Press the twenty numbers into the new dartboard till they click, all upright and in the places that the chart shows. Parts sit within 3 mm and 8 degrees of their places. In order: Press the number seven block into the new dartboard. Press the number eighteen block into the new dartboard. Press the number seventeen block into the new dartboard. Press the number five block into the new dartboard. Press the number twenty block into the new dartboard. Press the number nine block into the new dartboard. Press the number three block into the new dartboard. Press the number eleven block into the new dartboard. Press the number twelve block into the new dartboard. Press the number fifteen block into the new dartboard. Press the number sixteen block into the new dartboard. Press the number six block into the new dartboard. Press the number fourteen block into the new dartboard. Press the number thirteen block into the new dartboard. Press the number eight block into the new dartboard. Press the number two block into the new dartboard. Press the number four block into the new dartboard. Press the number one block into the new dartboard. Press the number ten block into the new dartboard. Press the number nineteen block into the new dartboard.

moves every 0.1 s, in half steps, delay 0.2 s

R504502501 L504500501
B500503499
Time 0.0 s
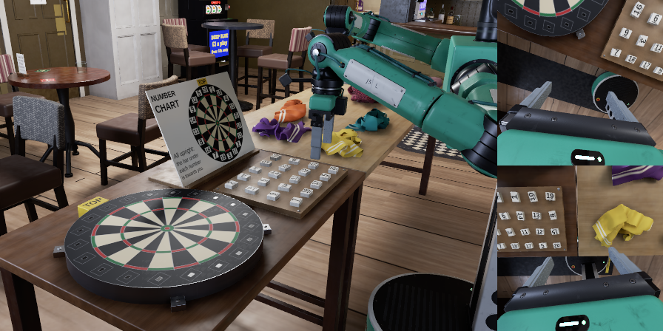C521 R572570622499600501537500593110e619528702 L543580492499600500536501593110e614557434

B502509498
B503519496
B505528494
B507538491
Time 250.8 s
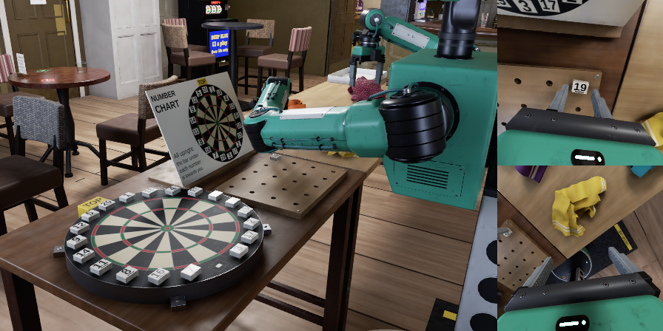C521 R604572646500600500586500550110e693552642 L525628615500600500559500581046e517579522

L502516496
L502510496
hold
hold
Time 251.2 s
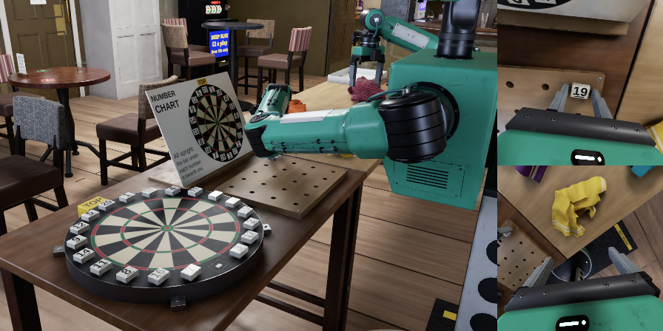C521 R604572646500600500586500550110e693552642 L525632615500600500559500581046e517581521

L502500496500500500460
L502500496500500500460
L502500496500500500460
L502500496502500500490
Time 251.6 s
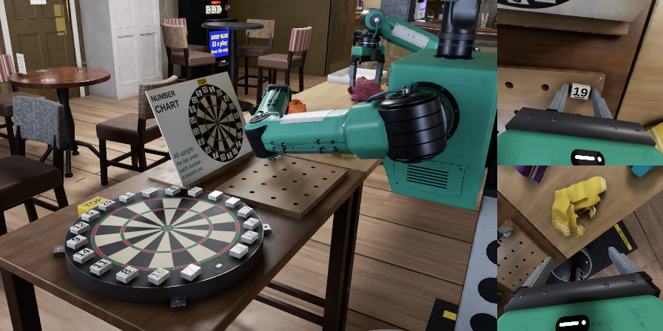C521 R604572646500600500586500550110e693552642 L526632615500600500559500581033e517581521

L502496496502500500490
L500474496500500500490e506482512
L500448492e498466510
L496434474
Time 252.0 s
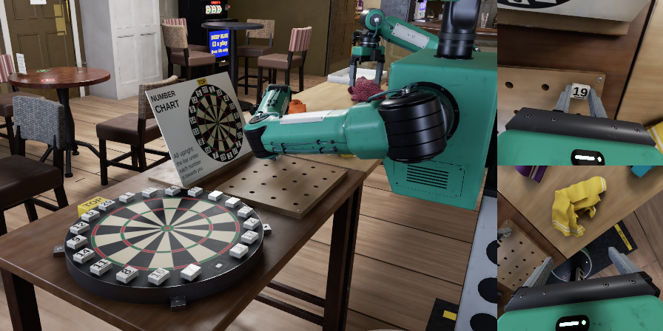C521 R604572646500600500586500550110e693552642 L525631615500600501559499581033e517581521

L490438448
L484452418500498500500
L478468398
L476486388
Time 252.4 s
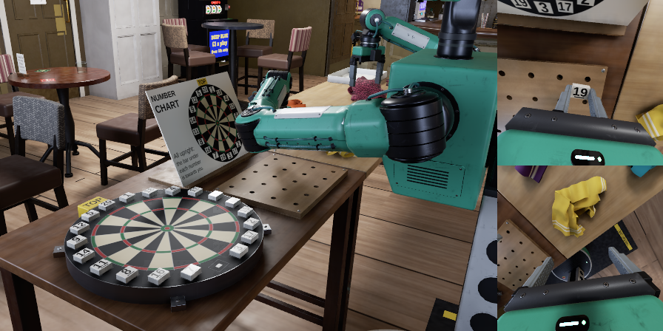C521 R604572646500600500586501550110e693552642 L524618606500600501558499581033e508577514

L476496386498498500500e438502410
L478502384e438488404
L476500384498498498500e446494402
L476502384498498498500e454494402
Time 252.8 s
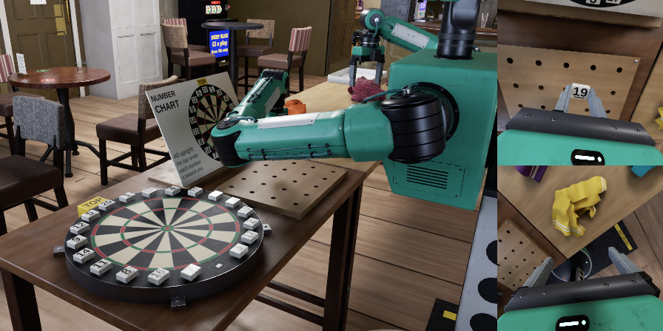C521 R604572646500600500586501550110e694552642 L519616583499600501558500582033e494577494

L474504384e458482400
L476504384498498500500e464486396
L476504384e474500394
L476502386500496498500e482506392
